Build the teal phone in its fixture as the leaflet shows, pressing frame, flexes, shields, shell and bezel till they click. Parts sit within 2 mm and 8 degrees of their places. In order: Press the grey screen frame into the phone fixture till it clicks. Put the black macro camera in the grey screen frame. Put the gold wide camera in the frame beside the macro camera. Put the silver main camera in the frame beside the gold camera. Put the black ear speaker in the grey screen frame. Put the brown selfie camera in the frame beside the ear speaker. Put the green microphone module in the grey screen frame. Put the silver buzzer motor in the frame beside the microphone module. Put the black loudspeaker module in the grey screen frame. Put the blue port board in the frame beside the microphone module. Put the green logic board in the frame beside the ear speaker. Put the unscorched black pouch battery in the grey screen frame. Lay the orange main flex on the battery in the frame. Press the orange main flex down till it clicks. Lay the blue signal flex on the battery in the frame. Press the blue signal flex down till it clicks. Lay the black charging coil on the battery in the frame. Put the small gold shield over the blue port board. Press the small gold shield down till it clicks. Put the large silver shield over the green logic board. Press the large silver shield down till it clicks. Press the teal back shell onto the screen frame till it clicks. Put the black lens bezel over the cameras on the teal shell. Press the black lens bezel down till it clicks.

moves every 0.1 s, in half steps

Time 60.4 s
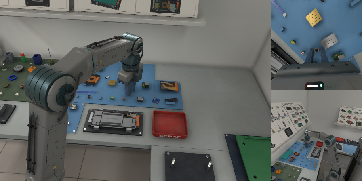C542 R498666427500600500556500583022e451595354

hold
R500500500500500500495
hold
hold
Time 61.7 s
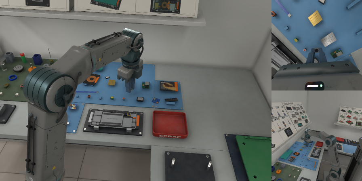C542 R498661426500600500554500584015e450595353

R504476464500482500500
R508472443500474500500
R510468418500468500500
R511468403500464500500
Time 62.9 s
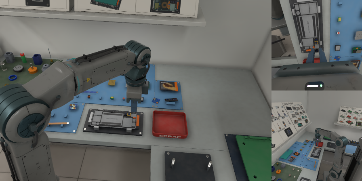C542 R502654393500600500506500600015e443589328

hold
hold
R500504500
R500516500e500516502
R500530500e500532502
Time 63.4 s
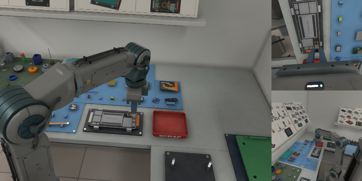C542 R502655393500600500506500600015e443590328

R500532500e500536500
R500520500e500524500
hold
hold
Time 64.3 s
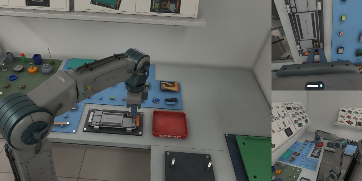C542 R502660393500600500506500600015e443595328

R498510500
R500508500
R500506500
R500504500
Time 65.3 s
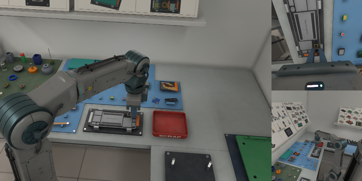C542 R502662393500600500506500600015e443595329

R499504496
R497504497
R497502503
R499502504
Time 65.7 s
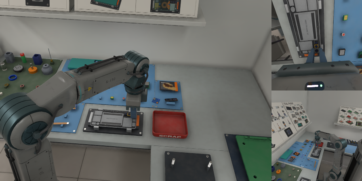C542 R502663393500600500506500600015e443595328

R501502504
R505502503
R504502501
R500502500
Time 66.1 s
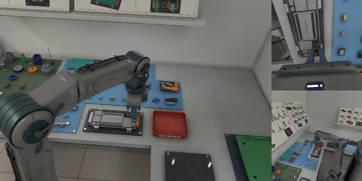C542 R502663393500600499506501600015e443595329

hold
hold
R500502500500500500510
R500502500500500500505
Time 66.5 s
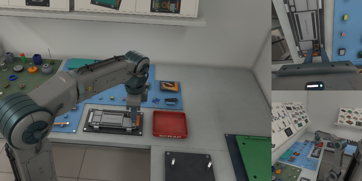C542 R502663393500600499506501600024e443595329

hold
hold
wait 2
R500494500
R500486500
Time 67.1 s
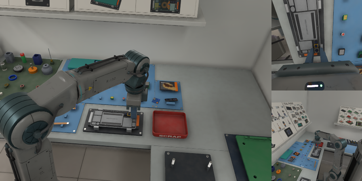C542 R502662393500600500506500600020e443595329

R497484505500504500500
R492486512500510500511
R488484527500518500500
R480482539500524500500
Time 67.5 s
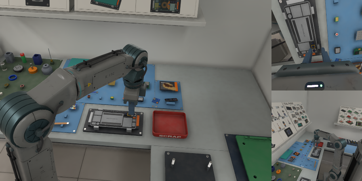C542 R500658397500600500516500599031e443595330

R471484556500530500500
R466486569500534500500
R460490579500536500500
R459496581500536500500
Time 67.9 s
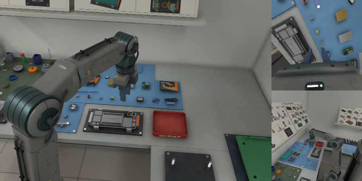C542 R494656410500600500537500593031e445596337

R457512583500536500500
R457528583500536500500
R457528583502536500500e499514560
R459516583502536500500
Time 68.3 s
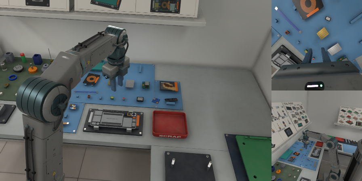C542 R483660430501600500563500577031e447599349

R457508581500534500500
R462506576500536500500
R464504569502536500500
R470500558502534500500
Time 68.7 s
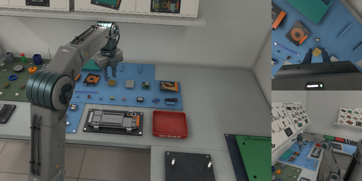C542 R475661446501600500582500558031e446604362

R479500544500530502500
R484502530500522502500
R492502518500514500500
R494502510500508500500
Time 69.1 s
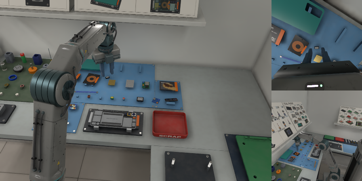C542 R472662452500600499589500546031e445607368

hold
R500502500
hold
hold
R500508500502500500493
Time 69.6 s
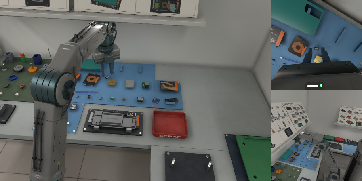C542 R472662452500600499590500544031e445607369

R500516500
R500518500
R500516500
R500512500
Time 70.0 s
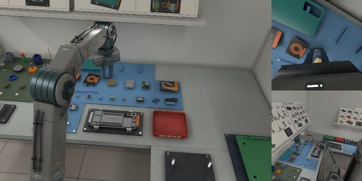C542 R472665452500600500590500544024e445607368

R500508500
hold
hold
R500500500500500500495
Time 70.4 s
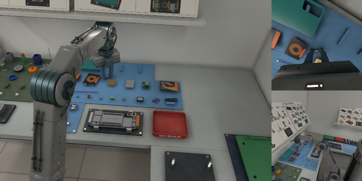C542 R472666452500600500590500544024e445607368

hold
hold
hold
R500500500500500500494
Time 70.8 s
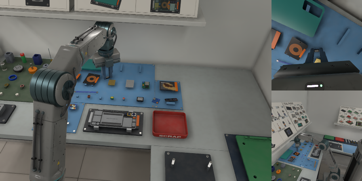C542 R472667452500600500590500544018e445607368

hold
hold
hold
R500484498
R500468498
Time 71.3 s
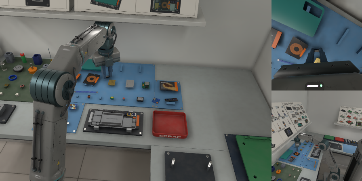C542 R472664452500600500590500544017e445607368

R503470493500498500500
R507484486500492500500
R513494468500482500500
R520498452500474500500
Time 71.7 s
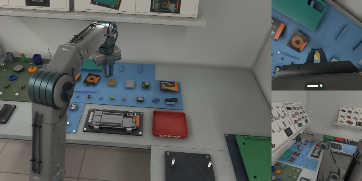C542 R474661447500600500585500553017e446605365

R528498434500470500500
R536496420500466500500
R539492407500464500500
R542488403500464498500
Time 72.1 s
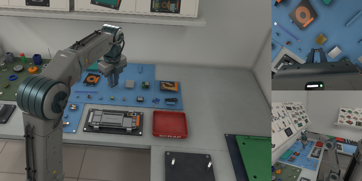C542 R480660432500600501571500570017e446600351

R541476401498464498500
R542466403498464500500
R544476402498464500500
R543494400500464500500
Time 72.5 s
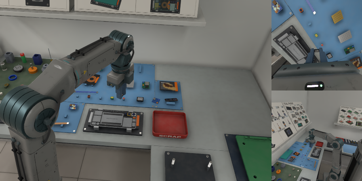C542 R490655411500600500550500587017e444596335

R540504403500464500500
R539508409500464500500
R536512420498464498500
R529514430498466498500
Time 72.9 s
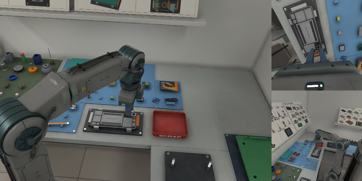C542 R499657390500600500522500598017e441595324

R521514448500470500500
R516512464500476500500
R510512479498486500500
R506508489500494500500
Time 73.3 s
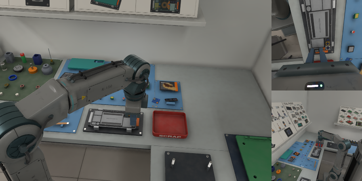C542 R502660383500600500507500600017e439595321

R501504496500498500500
hold
R500500502
hold
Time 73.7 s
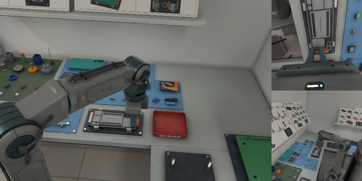C542 R502660382500600500506500600017e439595320

hold
R500504500
R500506500
R500508500
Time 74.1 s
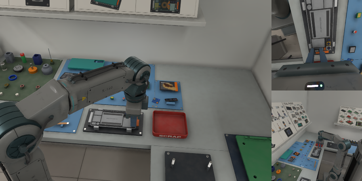C542 R502661382500600500506500600017e439595321

R500510500
R500508500
R500506500
R500504500
hold
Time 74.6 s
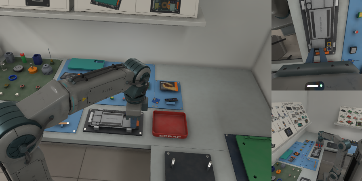C542 R502662382500600500506500600017e440595321

R500506500
hold
hold
hold
R502504498
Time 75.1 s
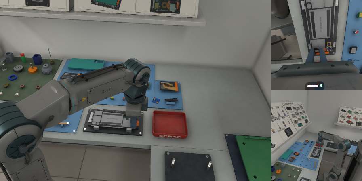C542 R502662382500600500506500600017e440595321

R500504498
R498504498
R496504501
R497504505
R501502506
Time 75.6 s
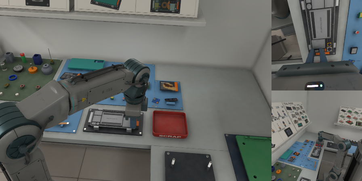C542 R502663382500600500506500600017e440595321

R505502503
R502502502
R500502500
hold
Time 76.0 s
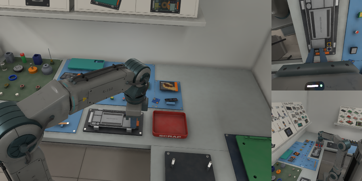C542 R502663382500600500506500600017e440595321

hold
R500502500500500500510
R500502500500500500505
hold
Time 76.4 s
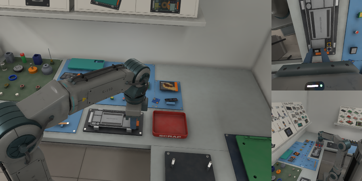C542 R502663382500600500506500600022e440595321

hold
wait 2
R500494500
R500486502
R495482505500506500500
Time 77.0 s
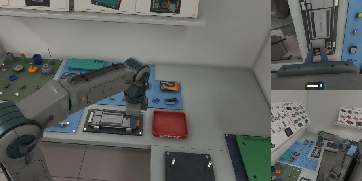C542 R502661382500600500506500600022e440595321

R488484509500514500500
R477484517500528500500
R465482528500544500500
R450482542500554500500
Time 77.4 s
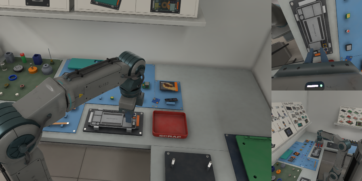C542 R497658386500600500527500596022e439595320

R436484551500560500500
R429490559500562500500
R426494562500562500500
R424498562500562500500
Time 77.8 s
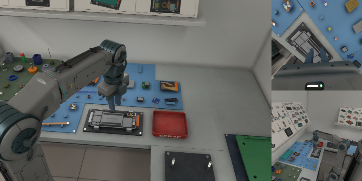C542 R485655397501600500562500579022e438595322

R423502560500562502500
R425508560500562502500
R429512559500562500500
R438514553502562500500
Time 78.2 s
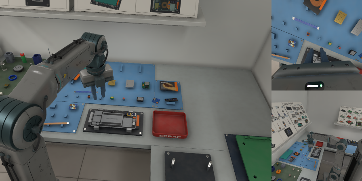C542 R466657411501600499593500537022e439595328

R446518545502560502500
R460518531500552502500
R470516523500542500500
R485512514500526500500
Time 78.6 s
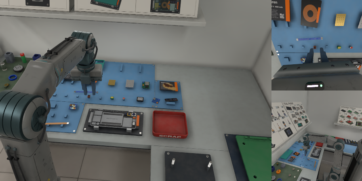C542 R457660419501600500600499499022e439595332

R491510506500512500500
R497506503
R498502500
hold
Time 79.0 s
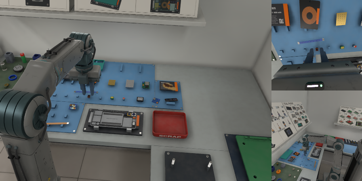C542 R456662420501600500600499494022e439595333

hold
R502504500500500502494
R502510500
R500512500
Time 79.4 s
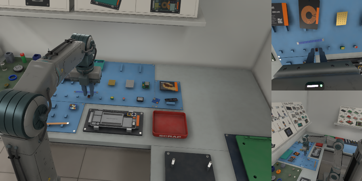C542 R456663420500600500600500494016e439595333

R498510500
R500508500
R500506500
hold
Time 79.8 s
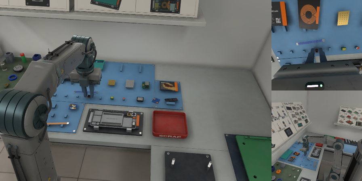C542 R456665420500600500600500494016e439595334

hold
R500500500500500500492
hold
hold
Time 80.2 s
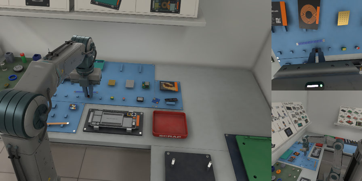C542 R456665420500600500600500494009e439595334

hold
hold
R500500500500500500497
R500500500500500500506
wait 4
R500488500
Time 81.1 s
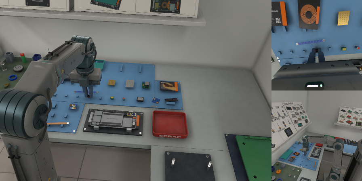C542 R456665420500600500600500494009e439595334

R502478498
R505478497
R511482493
R523482485
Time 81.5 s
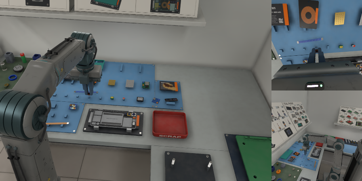C542 R457660419500600500600500494009e439595333

R537480473
R551480464
R564482455
R573486451
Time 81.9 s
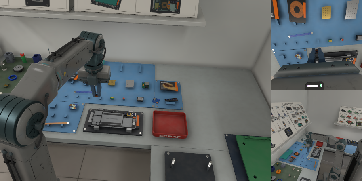C542 R467656412500600500600500494009e439595328

R577490448
R576494446
R576498446
R575502449
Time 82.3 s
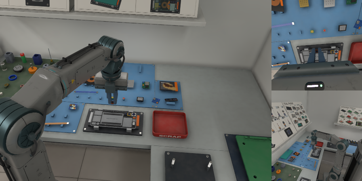C542 R484655400500600500600500494009e439595324

R573508451
R564512457
R555514463
R541516470
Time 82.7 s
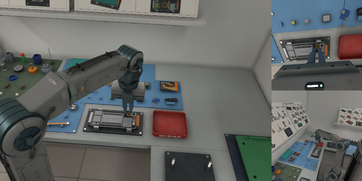C542 R498657391500600500600500494009e440595324

R528516479
R518512488
R509510494
hold
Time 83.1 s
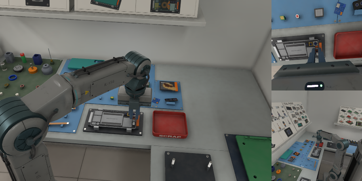C542 R503660388500600500600500494009e441595325

hold
hold
R500504500
R502506500
